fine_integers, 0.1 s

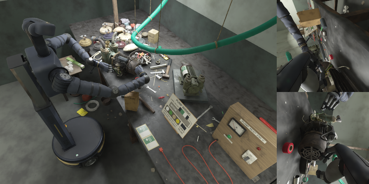R 738 -103 893, 74 49 -46, -43 87 24, 26, tips 15 26 125, 24 67 125, 6 67 126, -10 41 66, -21 39 59. L 542 87 861, 88 4 -47, -5 100 -1, 0, tips 16 -38 106, 19 -53 109, 7 -45 63, -10 -43 56, -22 -42 51. Base. Camera 34 -1117 1932, 37 57 -73, 83 -55 0
73795,-10316,89296,-3238,20631,5369,2602,1524,2634,12469,2406,6744,12526,635,6729,12559,-1028,4067,6588,-2132,3855,5936,54241,8745,86116,-549,20611,178,0,1620,-3818,10629,1883,-5266,10889,687,-4528,6265,-981,-4308,5554,-2216,-4186,5067,0,0,0

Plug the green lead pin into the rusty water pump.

73781,-10317,89320,-3238,20626,5367,2613,1542,2657,12465,2403,6678,12524,637,6691,12561,-1031,4067,6598,-2098,3859,5942,54823,9233,86569,-152,19671,32,45,1810,-4379,10376,2052,-4548,10444,685,-4481,6290,-993,-4329,5565,-2162,-4202,5138,-5,1,-2
